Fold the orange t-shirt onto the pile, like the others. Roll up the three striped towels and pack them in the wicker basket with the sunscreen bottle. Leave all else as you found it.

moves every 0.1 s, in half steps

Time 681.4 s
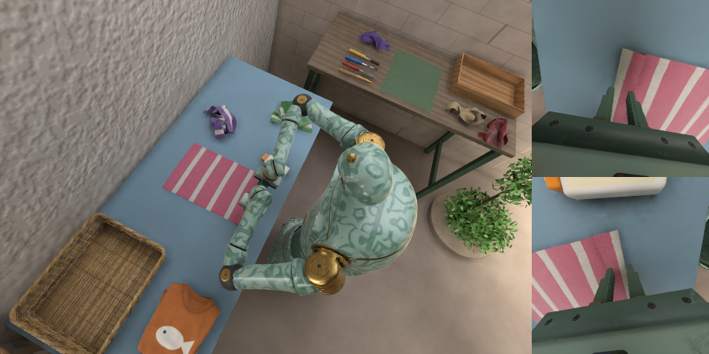C564 R526779370484599507589517458022e561704430 L511779337484599507411483543022e498735266

R502516498 L500516498
R500516498 L502516496
R500516500 L500514498
R502514500 L500512500
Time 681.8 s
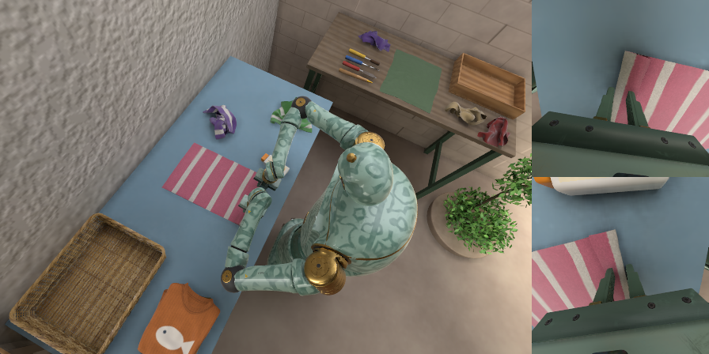C564 R526783369484599507589517458022e561706429 L510783337484599507411483542022e499737264

R502512500 L502512500
R500510500 L502512500
R500506500
L500502500
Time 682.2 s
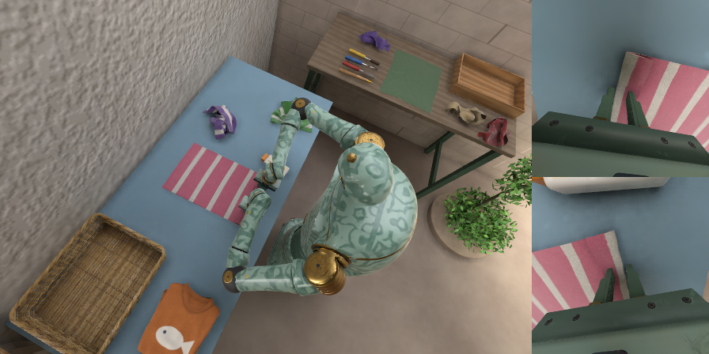C564 R526785369484598507589517458022e562708429 L510785337484598507411483542022e500738264

hold
hold
R500502500500500500497 L500500500500500500495
L498500500500500500490
R498502500500500500494
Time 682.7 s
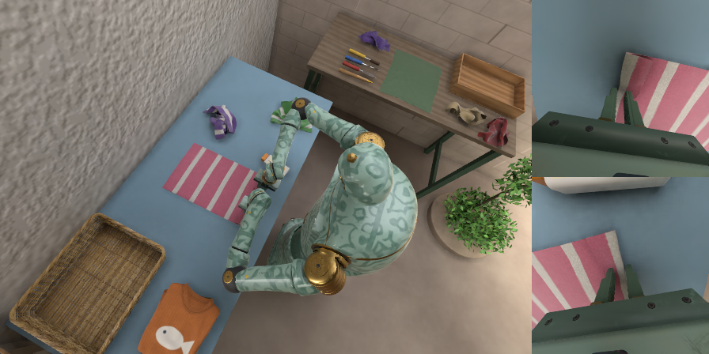C564 R526785370484598507589518458019e562708429 L510785337484598507411482542014e500738264

R498502502500500498490 L498502500500500500495
R498502502 L496502502
R500504502500500500497 L496502502500500500496
R498504502
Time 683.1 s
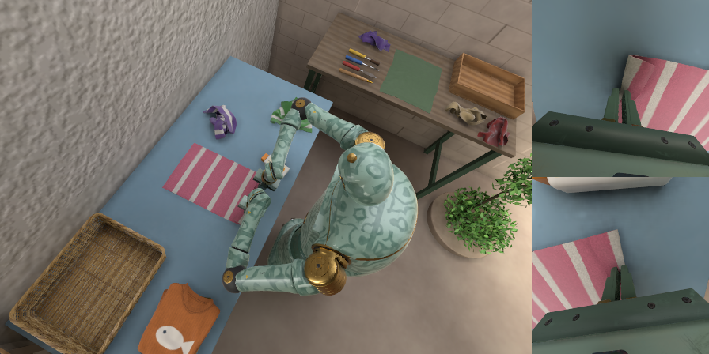C564 R525785370484598507589518458005e561708429 L510785337484598508411482542007e500738264

L496502500
R498504502
L496502500
R498504502
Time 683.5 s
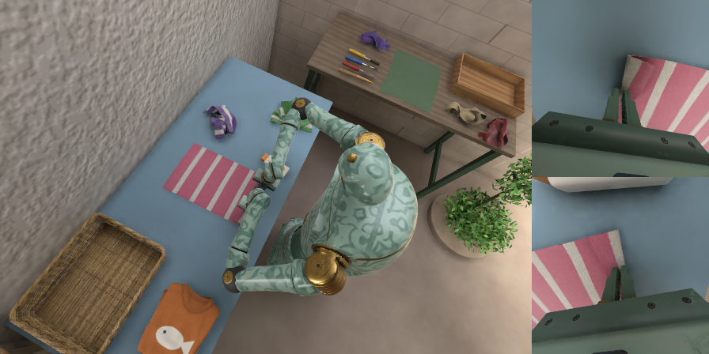C564 R525785370484598507589518458005e561708429 L509785337484598508411482543007e500738264

hold
hold
R498498502498500494500 L498498500498500496500
R498492504496500490500 L496490502494500490500
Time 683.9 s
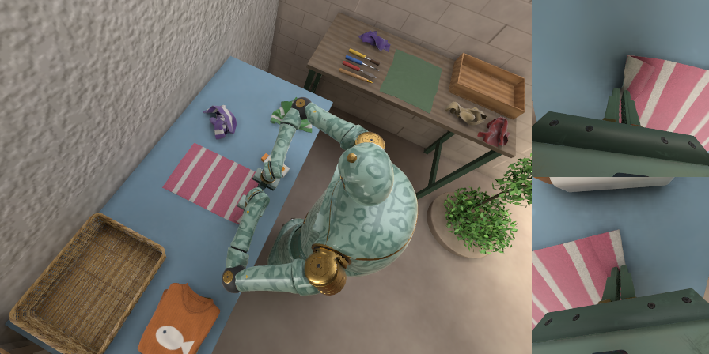C564 R524784370487599506590515458004e561707429 L509784338486599507411485543005e500738264

R498488504496502490495 L496486502494500490490
R498484502494502490500 L498486500494500488500
R494484502492500482500 L496484502492500482500
R490486504490500476500 L492486504488500476500
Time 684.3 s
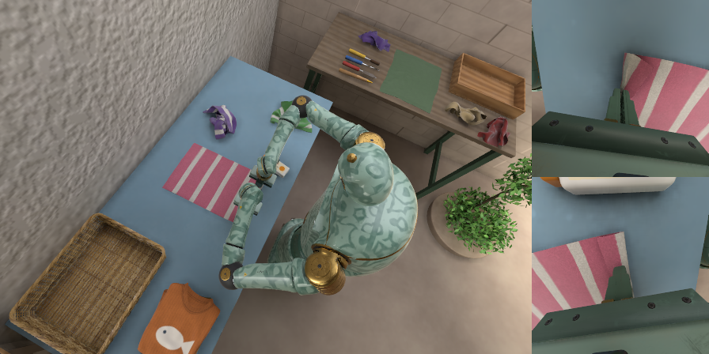C564 R523781371498600501590502457000e561705429 L508781338498600501410498543003e497734267

R490486504488500476500 L488488504488500476500e490486520
R494490502492500486500 L494492502492500486500e496494512
hold
L502498500
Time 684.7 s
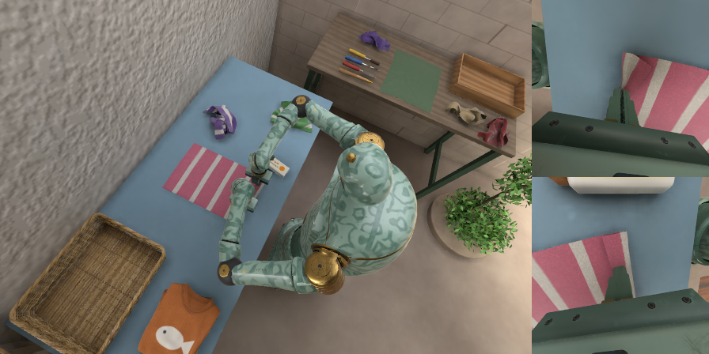C564 R522780371507600497590492457000e560704429 L507780339507600496410508543003e496732269

hold
hold
hold
hold
R500498500502500502510 L504504498504500506500
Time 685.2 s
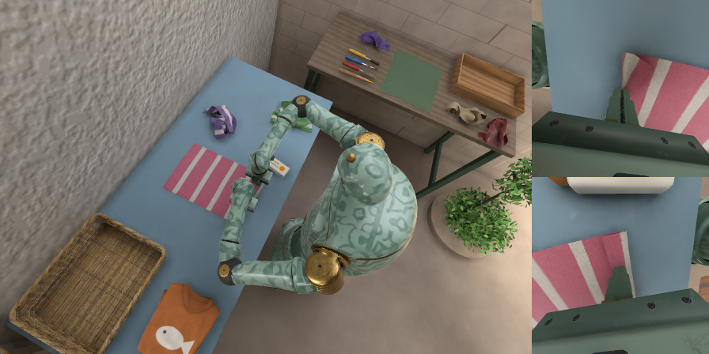C564 R522780371507600497590492457000e560704429 L507780339507600496410508543003e496732270

R500500500502500504511 L508508496506500512500
R500500500502500506500 L510510494508500516500
R502500500502500506508 L510510494508498514500
R500500500502500504500 L510508496506498510500
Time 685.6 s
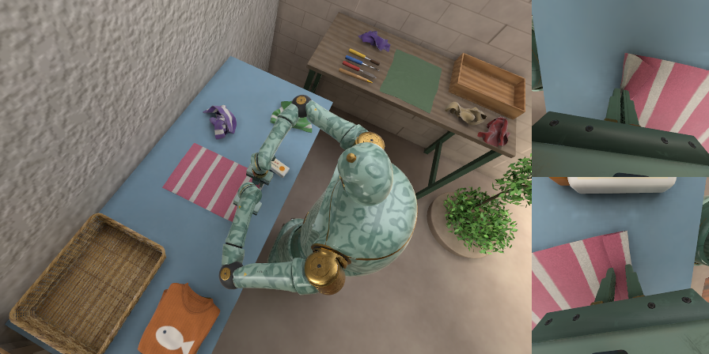C564 R522780371503600498590496457019e561704429 L508782338497600502410496543003e498735266

R500500500502500504509 L506508498504500506500
R502500500502500504500 L506508498502500504500
R502500498502500504516 L506506496502500504514
R504500498504500506500 L502500498
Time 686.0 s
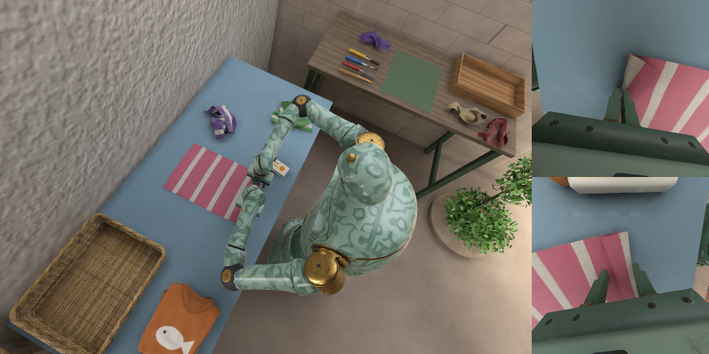C564 R522780371500600500590500457044e561704429 L510784337493600504410492543017e499736265

R504502498504500508503 L498492500500500502518
R504502498502500506500 L494488502498500500500
R504502500502500504504 L492488502498500498516
R502500500502500504500 L490490502
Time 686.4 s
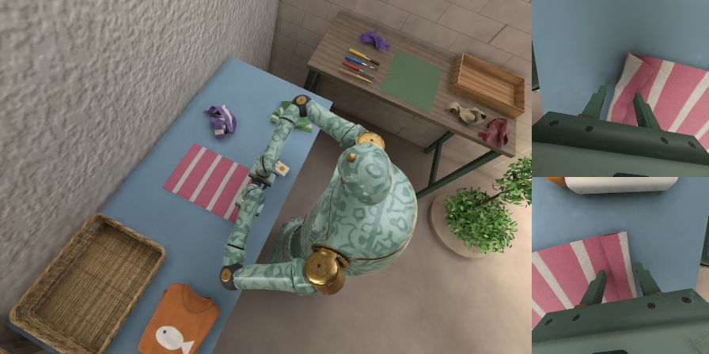C564 R523781371496600502590505457051e561704429 L509782337493600503410492543051e498735266

R502500500502500504500 L490490502500500498500
L494494502
hold
hold
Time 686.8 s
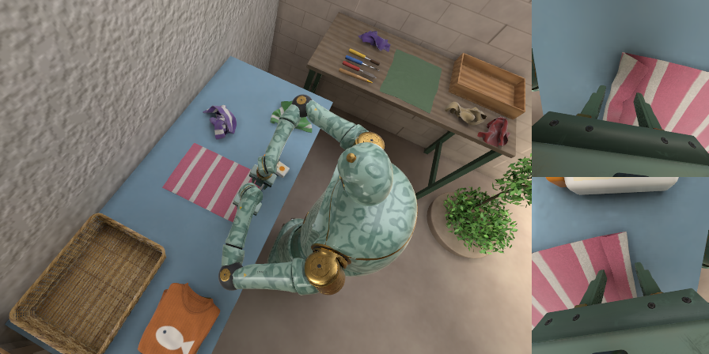C564 R523781371494600503590507457051e561704430 L507781338494600503410493543051e497734266

hold
R502504500 L500504500
R502510500 L498510500
R502512498 L496512498
R502512498 L496512498
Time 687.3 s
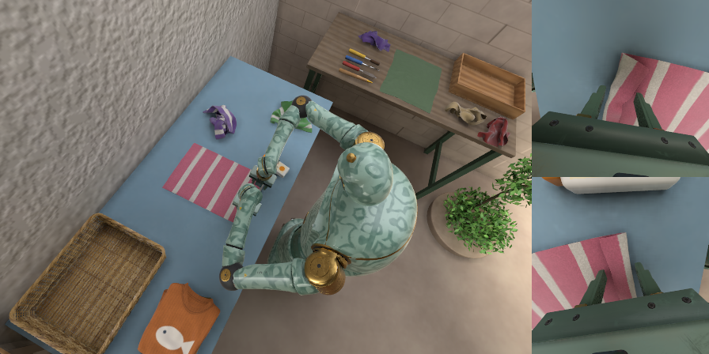C564 R523783371494600503590507457051e561705429 L506783338494600503410493543051e498735266

R502512500 L498512500
R502510500 L500510500
R500510500 L500510500
R500508500 L500510500
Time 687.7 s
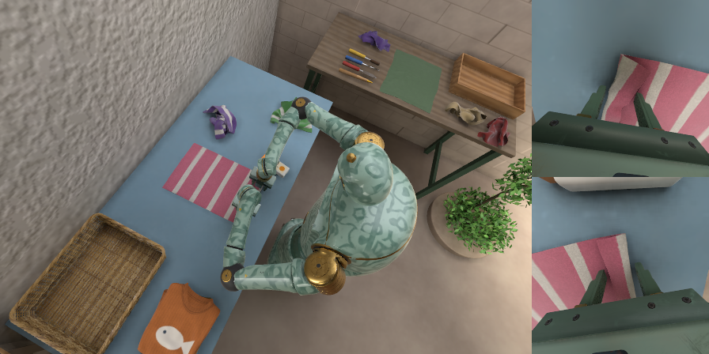C564 R523785371494600503590507457051e561707429 L506785338494600503410493543051e499737265

R502504500
R502502500
hold
hold
R502502498500500500494 L502502498500500500495
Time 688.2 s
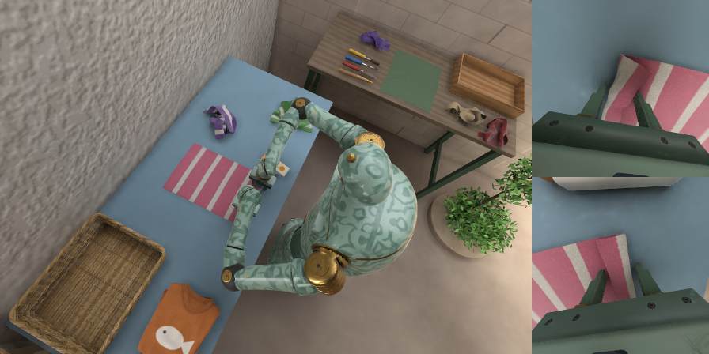C564 R523786371494600503590507457051e561708429 L506786338493600503410493543051e499737265

R504502498500500500488 L504502498500500500489
R504502498 L506502498
R504502498500500500492 L506502496500500498490
R506502498 L506502496500500498490
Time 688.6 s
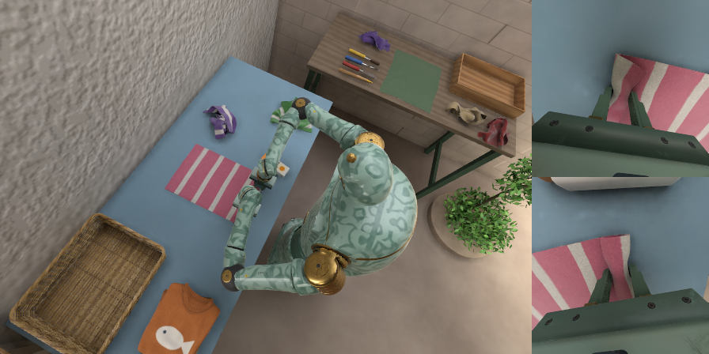C564 R523786371493600503590508457031e561708429 L506786338493600503410492543030e499737265

R506502498500500498495 L508502496500500498497
R506502498
R506502498500500500493 L506504498498500500493
R506502496 L508504496
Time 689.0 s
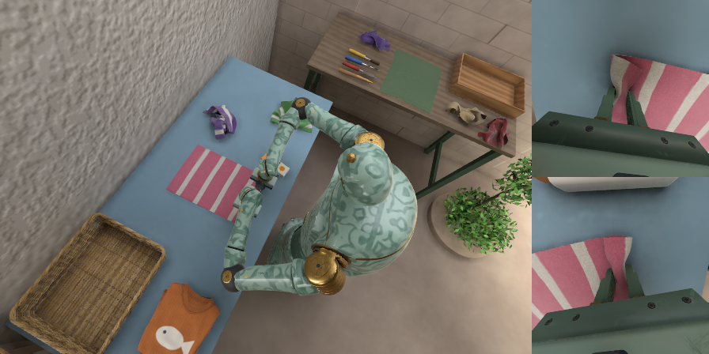C564 R524785370493600503590507457020e561707429 L507786337493600504410492543021e499737265

R506504498500500498495 L508502496500500498494
R506502498 L506504496
R504502498500500498493 L506504496500500498494
R504504498 L508504496
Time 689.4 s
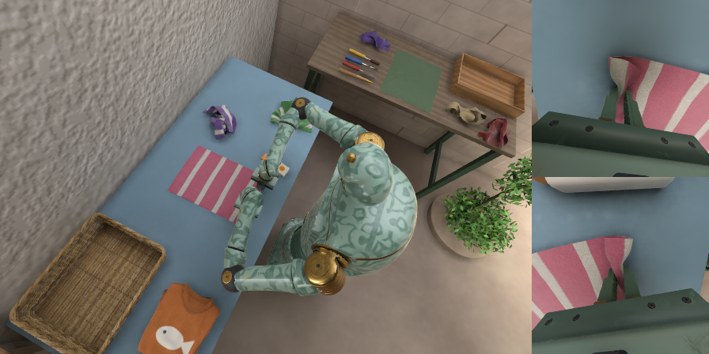C564 R525785370493600503590508457013e561707429 L508786337493600504410492543013e499737264

R506504498500500500494 L508504496498500500494
R508504496
R506504498500500498495 L506504498500500498495
R506504498500500498495 L508504498500500498495
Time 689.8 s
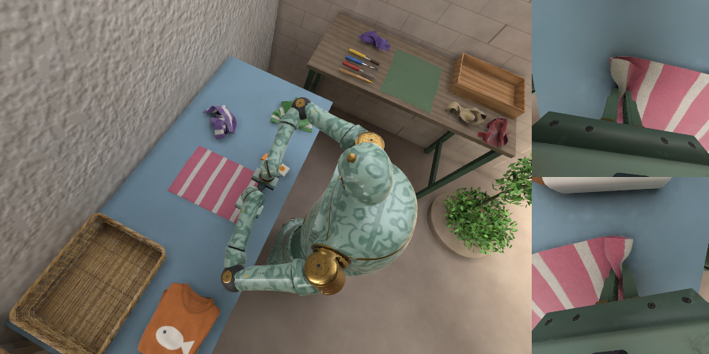C564 R525785370493600504590508457009e561707429 L509786336493600503410492543010e499737264

R506504498500498498495 L508504496500500498495
R506504498498498498495
hold
R502504500500500500500
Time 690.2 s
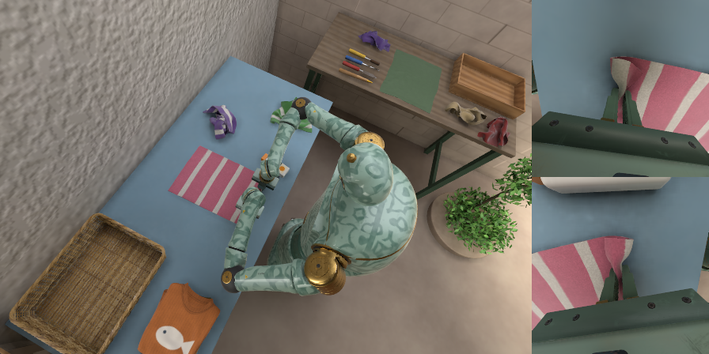C564 R526785369493600503590507457008e561707429 L510786336493600503410492543009e499737264

hold
hold
hold
hold
R502498500496500492500 L502498498496500492500
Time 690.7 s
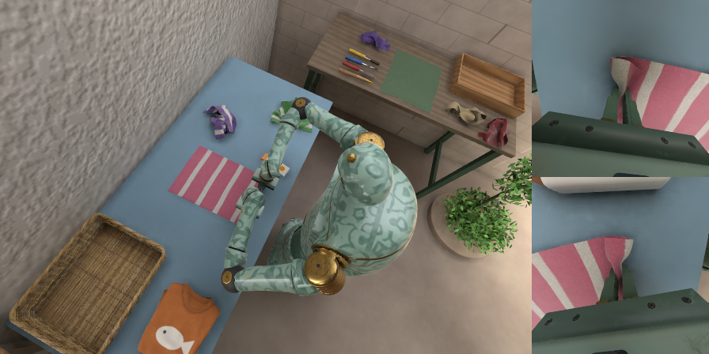C564 R526785369493600503590508457008e561707429 L510786336493600503410492543009e499737264

R502492500494500484500 L502490498492500484500e496494510
R500486500492500482500 L502486500492500482500
R500482500492500482500 L502482500492500484500
R498482502490500480500 L498480502490500480500
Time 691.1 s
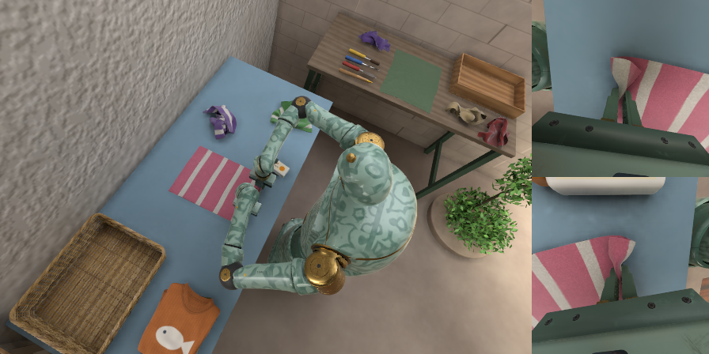C564 R526782369508600497590492457007e561706429 L510782336507600497410508543009e497735266

R496482502488500476500 L496482502488500474500
R494482504488500474500 L494482502486500474500
R494482504488500472500 L494482502486500474500
R492488504488500472500 L492486504488500472500
